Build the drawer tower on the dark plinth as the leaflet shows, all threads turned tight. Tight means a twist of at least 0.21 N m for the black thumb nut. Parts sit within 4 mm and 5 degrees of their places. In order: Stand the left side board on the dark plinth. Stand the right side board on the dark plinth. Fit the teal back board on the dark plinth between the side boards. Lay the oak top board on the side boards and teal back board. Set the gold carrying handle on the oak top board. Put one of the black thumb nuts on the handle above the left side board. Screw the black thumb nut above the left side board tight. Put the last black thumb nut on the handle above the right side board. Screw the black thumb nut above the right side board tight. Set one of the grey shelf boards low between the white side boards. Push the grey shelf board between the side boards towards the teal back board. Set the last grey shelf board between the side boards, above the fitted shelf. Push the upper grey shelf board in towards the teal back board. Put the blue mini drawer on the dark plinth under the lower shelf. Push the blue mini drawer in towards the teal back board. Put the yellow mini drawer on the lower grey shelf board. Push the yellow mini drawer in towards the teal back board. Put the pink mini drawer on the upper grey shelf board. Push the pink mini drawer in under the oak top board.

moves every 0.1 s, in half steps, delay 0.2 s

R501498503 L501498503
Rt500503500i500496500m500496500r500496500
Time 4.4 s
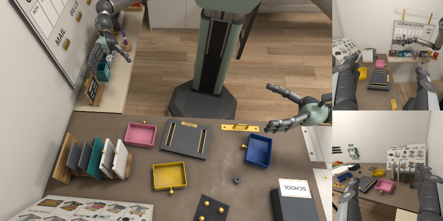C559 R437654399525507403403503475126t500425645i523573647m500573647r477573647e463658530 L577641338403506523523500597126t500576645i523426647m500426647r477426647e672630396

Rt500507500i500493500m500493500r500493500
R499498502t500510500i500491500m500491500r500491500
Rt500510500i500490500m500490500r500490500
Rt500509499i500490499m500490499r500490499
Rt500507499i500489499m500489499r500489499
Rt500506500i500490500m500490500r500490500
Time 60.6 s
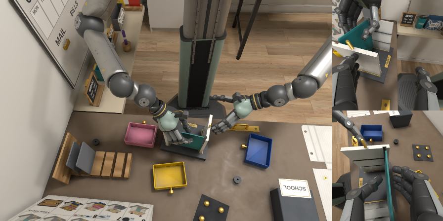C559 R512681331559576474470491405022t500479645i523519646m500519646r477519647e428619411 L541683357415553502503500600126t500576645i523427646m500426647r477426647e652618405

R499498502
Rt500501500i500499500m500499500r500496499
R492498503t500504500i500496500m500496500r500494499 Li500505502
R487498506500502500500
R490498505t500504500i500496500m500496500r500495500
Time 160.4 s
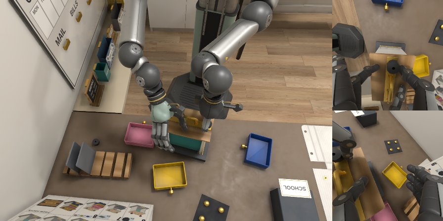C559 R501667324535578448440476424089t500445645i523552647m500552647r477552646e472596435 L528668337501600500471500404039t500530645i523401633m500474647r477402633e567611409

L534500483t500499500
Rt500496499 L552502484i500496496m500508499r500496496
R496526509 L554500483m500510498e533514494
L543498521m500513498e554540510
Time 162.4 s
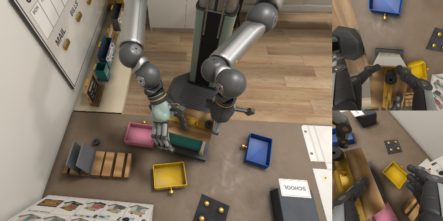C559 R502667324535578448440476424088t500446645i523552647m500552647r477552646e472596436 L537668339500600499471500404034t500528645i523402633m500476646r477398630e576615409

L451500515i500494494
L459500479e443464497
L477500444t500493499i500496496e437440480
L505500459t500497499i500496496e473464481
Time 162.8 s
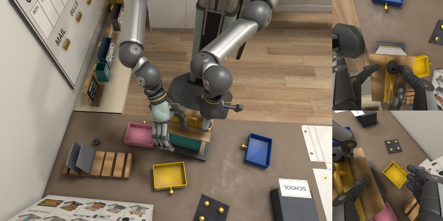C559 R502667324535578448440476424088t500446645i523552647m500552647r477552646e472596435 L528668338501600500471500404039t500531645i523401632m500474646r477398629e567611409

L535500482t500499500e514502491
Rt500497500 L552502482i500496496m500507499
R495526507 L552502484m500509499
L542498523m500511499
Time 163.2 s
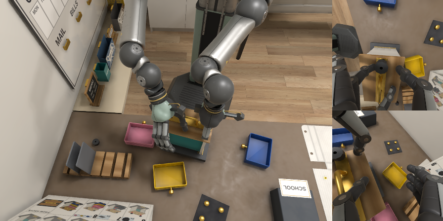C559 R502667324535577447440475424087t500447645i523552647m500552647r477552646e472597436 L532668332500600500471500404043t500528645i523402633m500466647r477398629e566608406

L528498560m500506499
L493502551i500496496m500501500
L463502524m500498500
Rt500498501 L450500519
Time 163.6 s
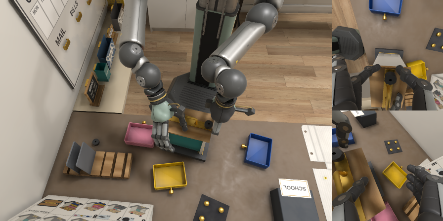C559 R502667324535578448440476424088t500446645i523552647m500552647r477552646e472597436 L537668339500600499471499404034t500528645i523402633m500476646r477397629e576615409

L451500515
L459502478t500495499i500496496
L477500444t500493498
L505498459t500497499
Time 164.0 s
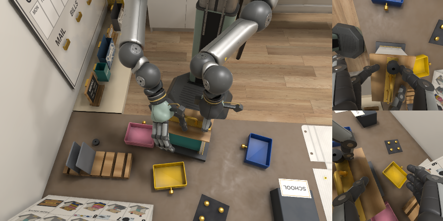C559 R502667324535578448440476424088t500446645i523552647m500552647r477552646e472596435 L529669340500600500471500404040t500532646i523402633m500474646r477397629e570613410

L535500482t500499500
L550502483i500496496
L548502476m500508499
Rt500496500 L527500481m500510499
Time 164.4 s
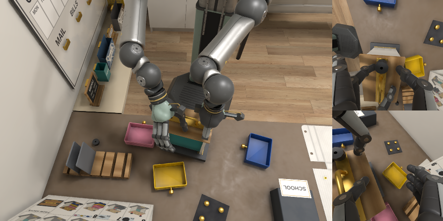C559 R502667324535577447440475424087t500447645i523552647m500552647r477552646e472597436 L532668332500600501471501404043t500528645i523402634m500467647r477397629e565607406

hold
Lm500501500
L501498503i500496497m500498500
hold
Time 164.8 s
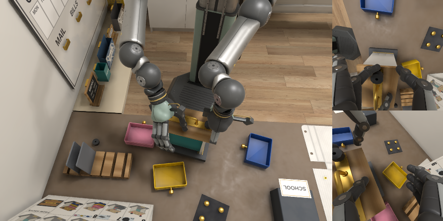C559 R501667324535578448440476424088t500446645i523552647m500552647r477552646e472596436 L535669329500600500471500404034t500528645i523403634m500476646r477397629e566607405

hold
L514496540i500496496e539538515
L516494575e574566529
R497524507 L490500563i500496497
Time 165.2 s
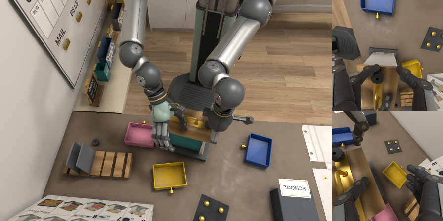C559 R501667324535578448440476424088t500446645i523552647m500552647r477552646e472596436 L537668332500600500471500404036t500528645i523400632m500474646r477397629e570611407

L464500527i500497498
L448500518i500497497
L445500519
L454500486t500493499
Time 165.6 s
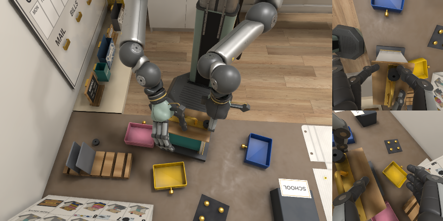C559 R501667324535578448440476424087t500447645i523552647m500552647r477552646e472596436 L532668340500600499472499404042t500534646i523398630m500474646r477397629e573615410

L474500445t500491498i500497497
L503500454t500496499
L533502483t500499500
L549500485
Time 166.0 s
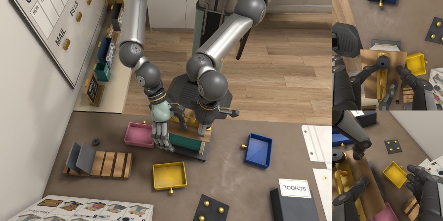C559 R501667324535578447440476424088t500446645i523552647m500552647r477552646e472596436 L526668334500600500471501404038t500528645i523400632m500471647r477397629e563607408

L552500482m500505500
R495526507 L545500516m500509499e551538507
L529500557m500509499e573560522
R497526507 L496502554m500502500
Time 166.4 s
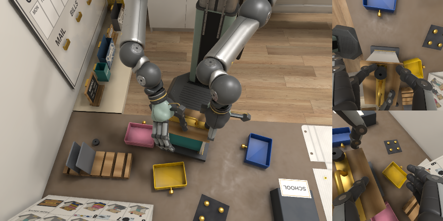C559 R501667324535578447440475424088t500446645i523552647m500552647r477552646e472597436 L536668333500600500471500404038t500528645i523400632m500472647r477397629e571611407

L464500527m500499500
L447500520502500501500
L447500520
L458500486t500493499
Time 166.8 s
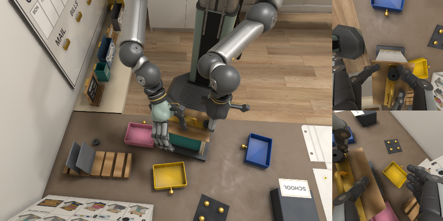C559 R501667324535578448440476424087t500447645i523552647m500552647r477552646e472596436 L532668340500600499472499404042t500534646i523400631m500474647r477397629e573615410

R498524506 L476500446t500492499
L503500454t500496499
L531500482t500499500
L549500485
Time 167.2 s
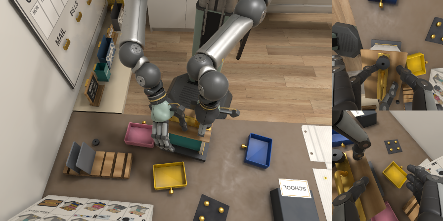C559 R502667324535578448440476424088t500446645i523552647m500552647r477552646e472596436 L526668334500600501471501404039t500528645i523400631m500471647r477397629e563607408

L552500482m500505499
L545498516m500509499
L531500557m500510499
R497526507 L496502554m500502500
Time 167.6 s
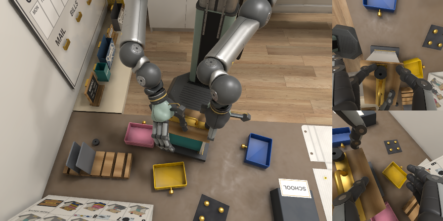C559 R501667324535578447440475424088t500446645i523552647m500552647r477552646e472597436 L536667333500600500471500404038t500528645i523400631m500472647r477397629e571611407

L464500527
L448500518m500498500
L446500522
R498524506 L456500485t500493498
